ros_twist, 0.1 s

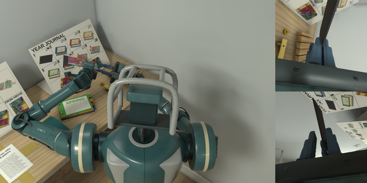R 585 210 175, 24 94 23, -36 30 -88, 22. L 549 250 203, 93 -3 -37, 35 -29 89, 2. Base. Camera -556 30 1071, 73 -1 -68, -1 -100 0

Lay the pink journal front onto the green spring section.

right_twist: {linear: {x: 0.012, y: 0.057, z: 0.012}, angular: {x: 0.00, y: 0.00, z: 0.00}}
right_gripper: {position: 0.022}
left_twist: {linear: {x: 0.000, y: 0.000, z: 0.000}, angular: {x: 0.00, y: 0.00, z: 0.00}}
left_gripper: {position: 0.000}
cmd_vel: {linear: {x: 0.000, y: 0.000}, angular: {z: 0.00}}
